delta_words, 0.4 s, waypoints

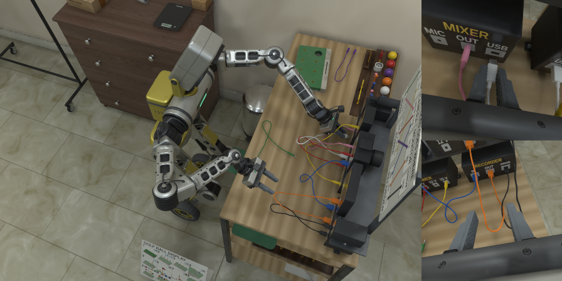R 148 1287 594, 75 57 -32, -39 0 -92, 45. L 509 1424 909, 69 67 -28, -38 1 -92, 15. Base. Camera 2292, -6 84 53, 100 7 0

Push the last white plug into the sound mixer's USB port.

R right 1 up 1 away 1 tipaway 0 L right 2 tipaway 0 close 15 B500500500
